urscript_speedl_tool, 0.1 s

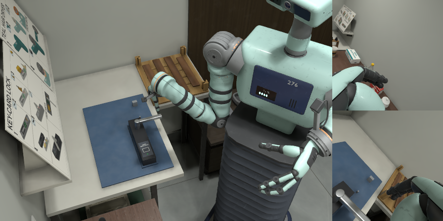R -78 1035 1058, 0 100 0, -32 0 95, 80, tips 12 -7 104, 18 85 106, 3 86 105. L 190 642 454, -90 37 21, 15 -19 97, 81, tips 13 10 103, 18 -89 104, 3 -89 105. Base. Camera 1261, -2 72 70, 100 3 0

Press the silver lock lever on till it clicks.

halt
